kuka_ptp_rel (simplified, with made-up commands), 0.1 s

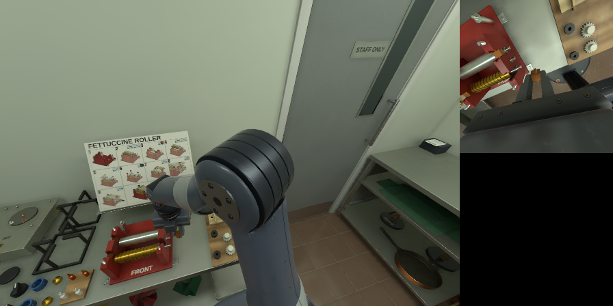R joints -37 25 99 0 56 45, 373 234 168, 0 0 -100, -14 -99 0, 19. Torso joints 568. Base. Camera 25 132 749, 78 -20 -59, -25 -97 0

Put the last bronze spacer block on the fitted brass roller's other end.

PTP_REL {A1 -1.68, A2 1.88, A3 -2.80, A4 0.03, A5 0.89, A6 -0.68}
GRIP(9.1)
